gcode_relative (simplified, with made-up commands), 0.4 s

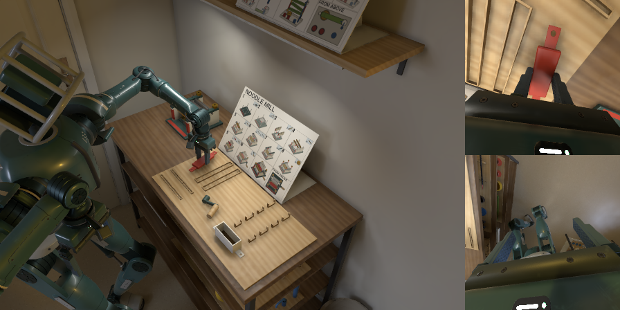R 281 -266 1114, -1 0 -100, -26 -97 0, 110. L 393 394 841, 0 0 -100, -85 52 0, 37. Base. Camera 684 -722 1854, -11 75 -65, 99 14 0

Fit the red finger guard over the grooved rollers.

T2 G91 G1 X-24.3 Y54.4 Z54.4 A0.0 B-0.2 C14.9 S0.0
